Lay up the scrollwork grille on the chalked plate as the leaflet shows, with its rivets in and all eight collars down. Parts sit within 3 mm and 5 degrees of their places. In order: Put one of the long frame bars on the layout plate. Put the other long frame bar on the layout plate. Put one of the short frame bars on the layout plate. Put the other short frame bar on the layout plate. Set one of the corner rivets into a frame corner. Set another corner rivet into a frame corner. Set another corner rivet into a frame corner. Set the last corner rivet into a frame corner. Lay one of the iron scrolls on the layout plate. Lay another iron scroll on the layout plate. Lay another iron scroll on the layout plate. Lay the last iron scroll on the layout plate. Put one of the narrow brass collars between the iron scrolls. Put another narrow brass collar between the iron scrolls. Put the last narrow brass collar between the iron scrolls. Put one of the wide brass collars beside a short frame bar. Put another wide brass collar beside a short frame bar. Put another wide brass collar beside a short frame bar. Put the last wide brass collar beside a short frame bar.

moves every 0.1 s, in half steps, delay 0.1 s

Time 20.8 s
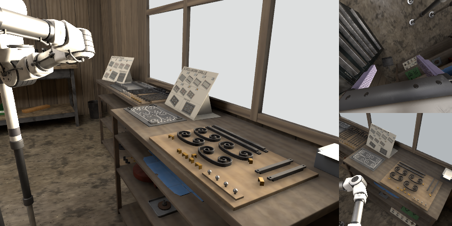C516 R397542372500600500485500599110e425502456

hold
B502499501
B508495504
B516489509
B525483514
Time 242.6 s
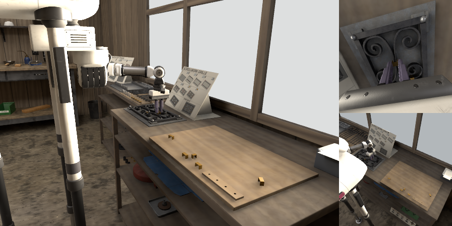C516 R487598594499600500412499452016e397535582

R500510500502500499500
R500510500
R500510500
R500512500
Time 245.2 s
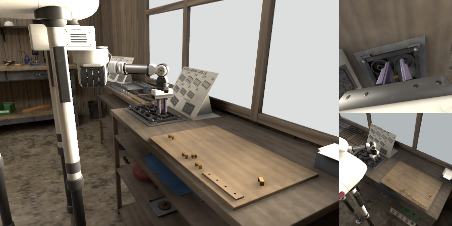C516 R492593574500600501412500453026e401533584

R530502388498504501500e557506511
R531498390
R529500391498502501500
R529500391
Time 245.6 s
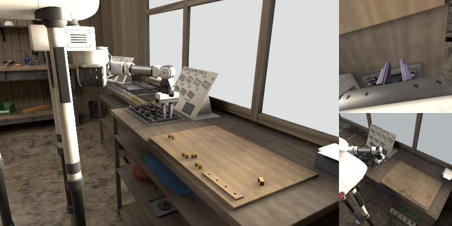C516 R499593550500600501411500455026e413534586

R528500389500504500500
R528500389
R529502391
R531502390497502499500e606510479
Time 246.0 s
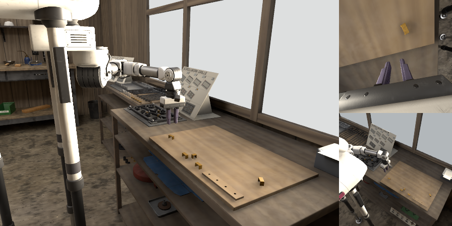C516 R505593527500600502410500457026e433533586

R531500390497504499500e609510471
R529500391500504500500e611508463
R529500391e616506449
R529500391500502500500
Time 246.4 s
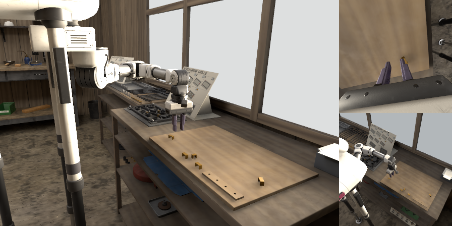C516 R511593504500600501409501459026e456535579

R529502391
R531500390498504501500
R531500390
R528500398499502498500
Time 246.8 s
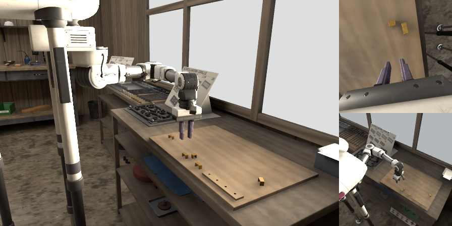C516 R518594481499600501408500461026e479535566

R526500406499502498500
R522502421
R517504437
R510506463e524510463
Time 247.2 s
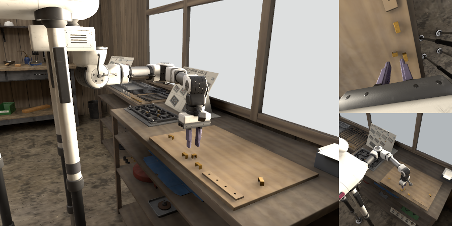C516 R523594462500600501408500462026e495535550

R504506482
R502506495
hold
R500502500
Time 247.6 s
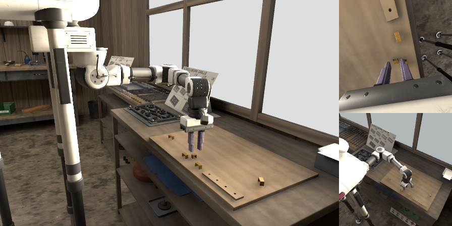C516 R524595458500600501408500462026e498536545

hold
R500500500502502499500
hold
R500500500500500500500
hold
